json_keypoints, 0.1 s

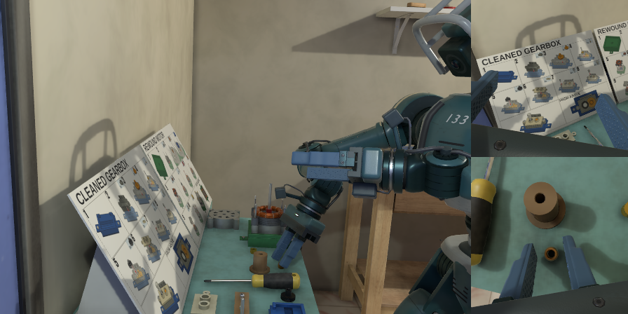R 457 -16 24, 48 13 -87, 26 -96 0, 31. L 477 220 297, 89 -45 -7, -44 -81 -38, 110. Base. Camera 670 921 453, -10 -98 -20, -99 9 4
{"right": {"points": [398.8, -31.6, 127.9, 450.0, 8.4, 23.9, 463.5, -40.6, 24.0]}, "left": {"points": [369.9, 273.9, 305.7, 447.7, 166.9, 272.5, 505.4, 272.2, 322.2]}, "base": [0.0, 0.0, 0.000]}

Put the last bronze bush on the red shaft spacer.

{"right": {"points": [397.9, -31.8, 122.8, 449.2, 8.2, 18.9, 462.6, -40.7, 19.0]}, "left": {"points": [369.8, 274.0, 305.8, 447.7, 166.9, 272.5, 505.3, 272.3, 322.3]}}
